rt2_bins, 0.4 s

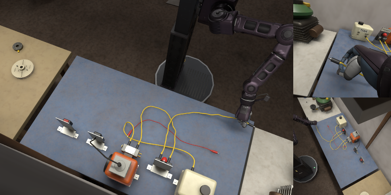R 386 -513 90, 46 -10 -88, -22 -98 0, 0, tips 15 30 90, 16 46 92, 6 37 55, -8 35 49, -18 34 44. Base. Camera 43 -1055 1197, -14 39 -91, 92 39 2

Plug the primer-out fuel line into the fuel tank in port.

0 127 129 129 128 128 128 255 128 128 128 128 128 128 128 128 128 128 128 128 128 128 128 130 125 126
